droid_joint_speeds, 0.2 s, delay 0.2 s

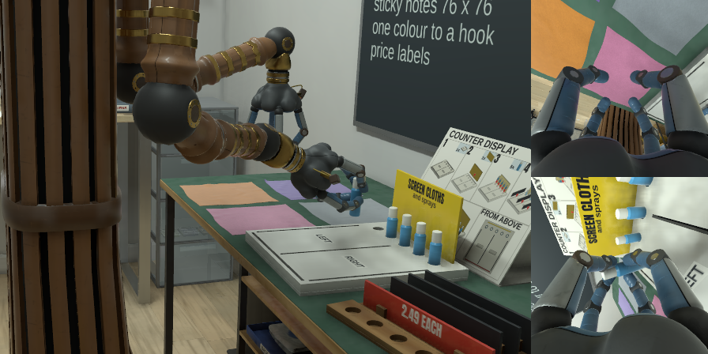R joints -49 -16 3 97 -60 -42 -59, 551 10 140, 89 9 -45, -38 69 -61, 27, tips 0 -20 177, 23 -1 177, -2 27 177, -23 0 177. L joints 9 -6 4 115 0 -108 152, 470 331 178, 0 0 -100, 97 -26 0, 60, tips 0 40 179, 40 0 179, 0 -40 179, -40 0 179. Torso joints 643. Base. Camera -239 -1459 548, 35 91 -23, 94 -35 4

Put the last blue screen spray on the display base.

[0.05, 0.30, 0.07, -0.32, 0.01, 0.12, -0.05, 0.94, 0.000, 0.005, -0.005, 0.000, 0.000, 0.000, 0.000, 0.000, 0.000, 0.000, 0.000, 0.000, 0.00, 0.00, 0.00, 0.00, 0.00, 0.00, 0.00, 0.69, 0.000, 0.000, 0.000, 0.000, 0.000, 0.000, 0.000, 0.000, 0.000, 0.000, 0.000, 0.000, 0.000, 0.000, 0.000, 0.00]
